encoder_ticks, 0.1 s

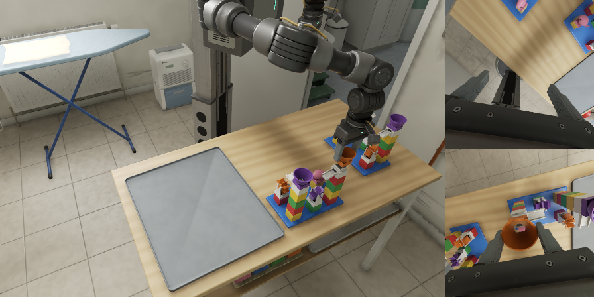R joints 97 31 -115 78 -70 10 -11, 598 -306 250, 0 0 -100, -52 -86 0, 59. L joints 123 -4 -97 126 -63 21 -137, 317 -11 411, 0 0 -100, 0 -100 0, 110. Torso joints 915. Base. Camera 656 -1144 953, -39 62 -68, 85 53 1
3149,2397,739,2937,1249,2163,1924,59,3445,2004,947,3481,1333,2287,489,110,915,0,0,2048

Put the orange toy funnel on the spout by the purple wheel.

3130,2394,736,2925,1264,2154,1919,51,3444,2005,946,3481,1333,2287,488,110,915,0,0,2048
